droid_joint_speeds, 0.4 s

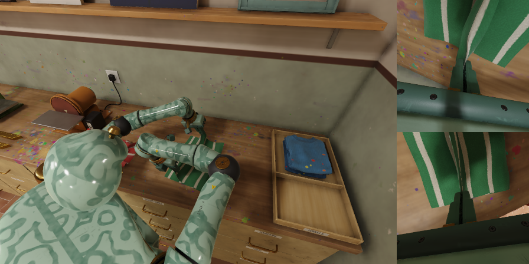R joints 115 -6 -95 101 -141 124 44, 432 56 69, 36 -21 -91, 25 -92 31, 2. L joints 93 25 -68 75 98 -94 -88, 688 111 71, 38 -25 -89, -23 91 -35, 2. Torso joints 218. Base. Camera 119 -319 738, 57 45 -68, 61 -79 -1

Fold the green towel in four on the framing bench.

[-0.07, -0.15, -0.10, -0.12, -0.04, -0.03, 0.05, 0.99, -0.05, 0.08, -0.06, 0.03, 0.01, 0.11, -0.07, 0.98, -0.002, 0.000, 0.000, 0.000]
